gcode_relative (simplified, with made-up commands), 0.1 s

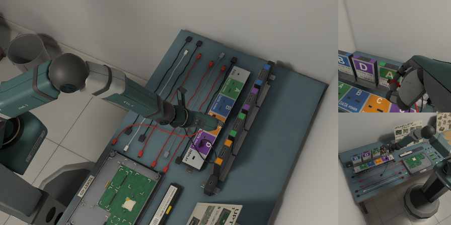R 410 -587 173, 55 -9 -83, -15 -99 0, 3, tips 18 34 106, 19 59 108, 7 45 63. Base. Camera -166 -757 1431, 39 23 -89, 38 -92 -7

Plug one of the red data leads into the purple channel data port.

G91 G1 X14.8 Y-16.6 Z1.6 A0.0 B0.2 C0.5 S0.0
